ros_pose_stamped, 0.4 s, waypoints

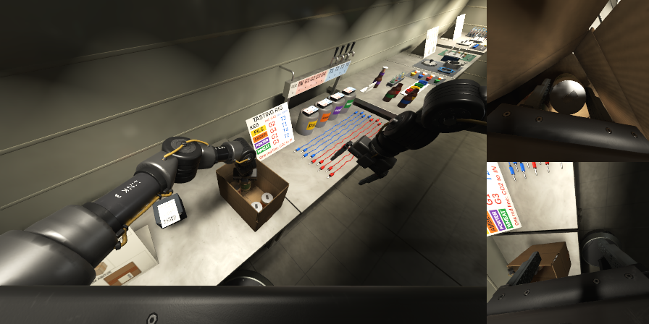R 475 -369 332, 18 16 -97, -71 -66 -24, 110. L 598 -9 71, 25 -1 -97, -4 -100 0, 65. Base. Head 0 50. Camera 127 0 786, 64 0 -77, 0 -100 0
right_pose: {position: {x: 0.4749, y: -0.3687, z: 0.3322}, orientation: {x: -0.909, y: 0.398, z: -0.048, w: 0.111}}
right_gripper: {position: 0.1095}
left_pose: {position: {x: 0.5985, y: -0.0091, z: 0.0705}, orientation: {x: 0.992, y: -0.021, z: 0.124, w: 0.003}}
left_gripper: {position: 0.0652}
base: {forward: 0.0000, left: 0.0000, turn_left: 0.000}
head: {pan: 0.001, tilt: 0.873}

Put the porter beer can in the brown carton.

right_pose: {position: {x: 0.4749, y: -0.3687, z: 0.3323}, orientation: {x: -0.909, y: 0.398, z: -0.048, w: 0.111}}
right_gripper: {position: 0.1091}
left_pose: {position: {x: 0.5989, y: -0.0094, z: 0.1386}, orientation: {x: 0.992, y: -0.021, z: 0.122, w: 0.004}}
base: {forward: -0.0006, left: 0.0000, turn_left: -0.001}
head: {pan: -0.001, tilt: 0.873}
